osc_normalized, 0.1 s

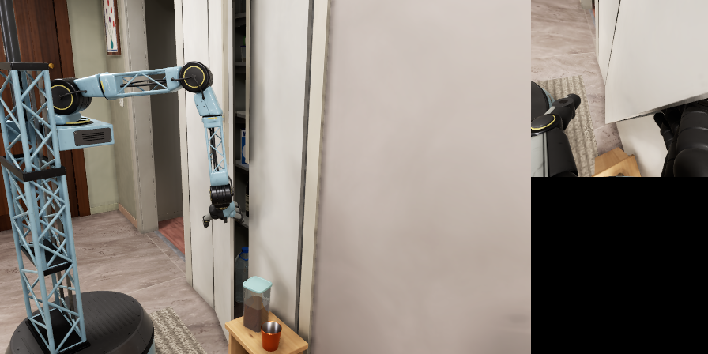R 581 -291 731, 47 55 -69, 85 -49 18, 134, tips 0 -80 176, 30 78 178, 0 78 178, -30 78 178. Camera -480 -1638 1433, 68 68 -28, 71 -70 2

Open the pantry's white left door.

[-0.066, 0.028, -0.008, -0.018, -0.009, -0.014, -0.77, 0.000, 0.000, 0.000, 0.000, 0.000, 0.000, 0.000, 0.000, 0.000, 0.000, 0.000, 0.000]
